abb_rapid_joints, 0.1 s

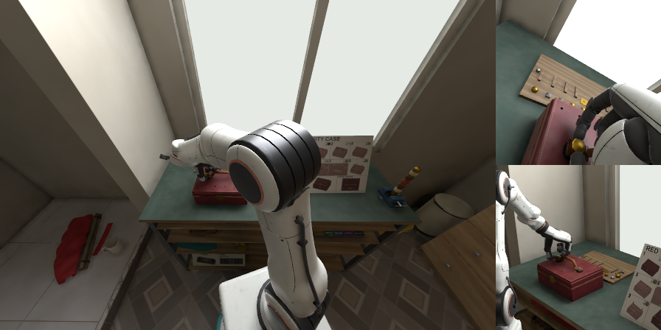R joints -25 13 110 -61 51 75, 629 150 109, 2 0 -100, 85 -53 1, 6, tips 21 45 154, 30 82 156, 9 64 89, -15 62 79, -32 60 72. Torso joints 496. Base. Camera 20 132 709, 70 -22 -67, -30 -95 0
MoveAbsJ [-24.6,13.3,110.1,-60.6,51.0,74.9], vmax, fine, tool0;
g_MoveTo 6.4;
Set_thumb [21.0,45.2,154.2];
Set_index [30.1,81.7,156.5];
Set_middle [9.5,64.1,88.8];
Set_ring [-14.7,61.6,79.1];
Set_little [-31.7,59.7,71.9];
Set_torso [495.7];
Set_base [0.0,0.0,0.0];

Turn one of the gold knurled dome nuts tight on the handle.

MoveAbsJ [-24.7,13.6,109.5,-60.4,51.7,74.7], vmax, fine, tool0;
g_MoveTo 0.0;
Set_thumb [26.0,54.2,150.7];
Set_index [29.1,73.2,152.0];
Set_middle [9.5,64.1,88.9];
Set_ring [-15.0,62.0,78.7];
Set_little [-31.1,59.5,72.1];
